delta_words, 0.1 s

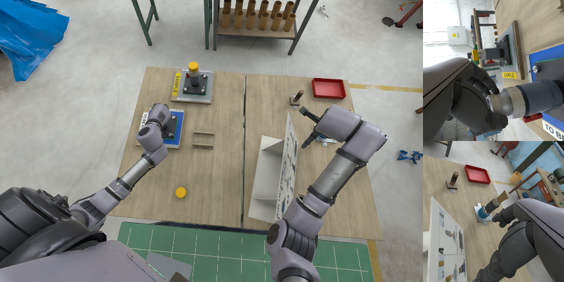R 367 606 251, -4 99 -13, 80 11 59, 96, tips 15 -12 123, 26 105 124, 5 106 125, -16 106 122, -40 102 103. L -252 752 430, -55 62 56, -70 2 -71, 36, tips 16 -20 125, 23 -72 126, 5 -71 126, -12 -43 56, -28 -40 51. Base. Camera 924, 0 93 36, 100 0 0

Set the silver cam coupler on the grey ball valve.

R right 0t500500500i500500500r500500500 L up 2 tipaway 0 open 1t499500500i500499500m500501499r500500500l500500500 B500500500
